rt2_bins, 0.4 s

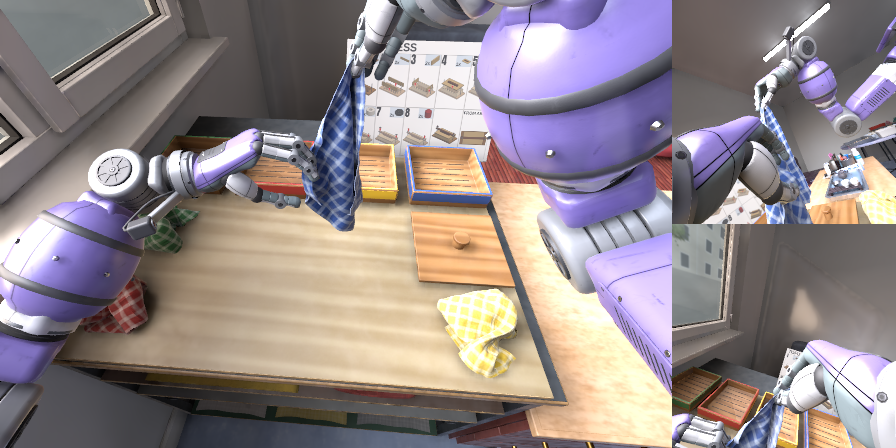R 529 -27 403, 31 35 -88, 95 -11 29, 0, tips 15 42 124, 22 50 125, 4 47 125, -13 47 122. L 480 51 256, 2 -83 -56, -26 54 -80, 36, tips 15 -21 125, 21 -72 126, 4 -72 125, -13 -72 121. Base. Head 0 50. Camera 172 0 540, 64 0 -77, 0 -100 0

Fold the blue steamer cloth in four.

0 128 128 128 128 128 128 254 128 128 128 128 128 128 128 128 128 128 128 128 125 161 131 128 128 128 166 128 126 128 128 130 129 128 130 129 128 129 128 128 128 128 128 128
